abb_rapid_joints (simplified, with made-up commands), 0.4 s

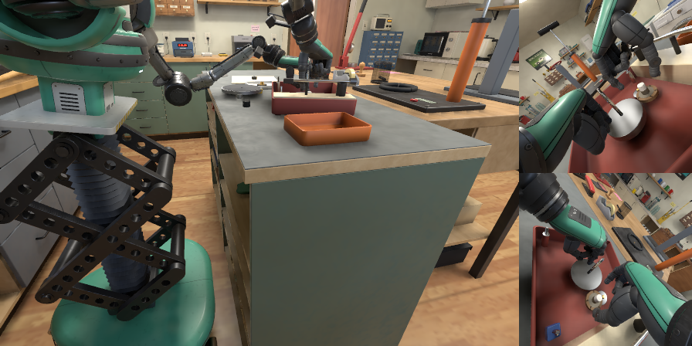R joints 107 17 -101 86 71 -51 46, 579 78 928, 2 2 -100, 85 53 3, 35, tips 15 12 124, 15 81 126, 6 44 74, -10 39 64, -22 40 59. L joints 29 21 -5 103 46 -62 -20, 611 170 895, 36 -23 -91, -77 48 -42, 0, tips 21 -44 80, 17 -50 125, 6 -44 74, -10 -40 67, -22 -39 60. Torso joints 214. Base. Camera 233 -687 1057, 21 86 -47, 97 -24 1
T_ROB_R: MoveAbsJ [106.9,17.4,-101.5,85.6,71.2,-51.2,46.1], v10, fine, tool0;
T_ROB_R: g_MoveTo 35.4;
T_ROB_R: Set_thumb [15.2,12.3,124.1];
T_ROB_R: Set_index [15.2,81.5,125.6];
T_ROB_R: Set_middle [6.3,44.0,73.8];
T_ROB_R: Set_ring [-9.5,39.3,63.9];
T_ROB_R: Set_little [-21.6,39.6,58.9];
T_ROB_L: MoveAbsJ [29.5,21.0,-5.4,103.2,46.2,-61.8,-20.1], v10, fine, tool0;
T_ROB_L: g_MoveTo 0.0;
T_ROB_L: Set_thumb [21.0,-43.7,80.3];
T_ROB_L: Set_index [16.8,-49.8,125.0];
T_ROB_L: Set_middle [6.1,-43.6,74.4];
T_ROB_L: Set_ring [-9.9,-40.3,66.6];
T_ROB_L: Set_little [-22.2,-38.9,60.1];
Set_torso [214.4];
Set_base [0.0,0.0,0.0];

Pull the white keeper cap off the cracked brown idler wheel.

T_ROB_R: MoveAbsJ [107.1,17.3,-101.1,85.2,71.8,-51.6,45.5], v10, fine, tool0;
T_ROB_R: g_MoveTo 35.6;
T_ROB_R: Set_thumb [15.1,12.5,124.1];
T_ROB_R: Set_index [15.2,81.7,125.6];
T_ROB_R: Set_middle [6.3,44.0,74.0];
T_ROB_R: Set_ring [-9.5,40.2,66.1];
T_ROB_R: Set_little [-21.5,39.8,59.2];
T_ROB_L: MoveAbsJ [29.4,21.1,-5.8,101.9,46.0,-61.8,-20.7], v30, fine, tool0;
T_ROB_L: Set_thumb [21.0,-43.8,80.1];
T_ROB_L: Set_index [16.9,-48.3,123.9];
T_ROB_L: Set_middle [5.8,-44.4,74.4];
T_ROB_L: Set_ring [-9.9,-40.3,66.5];
T_ROB_L: Set_little [-22.2,-38.9,60.0];
